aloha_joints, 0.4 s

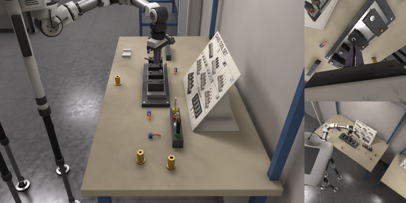R joints -10 106 94 95 74 88 -23, 660 -316 1009, -1 4 -100, -87 -49 -1, 5. Torso joints 677. Base. Camera 122 -1378 1610, 35 74 -57, 90 -44 0
[-0.179, 1.849, 1.636, 1.656, 1.291, 1.531, -0.396, 0.04, 0.677, 0.000, 0.000, 0.000]

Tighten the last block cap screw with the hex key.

[-0.191, 1.832, 1.634, 1.657, 1.289, 1.516, -0.385, 0.00, 0.677, 0.000, 0.000, 0.000]
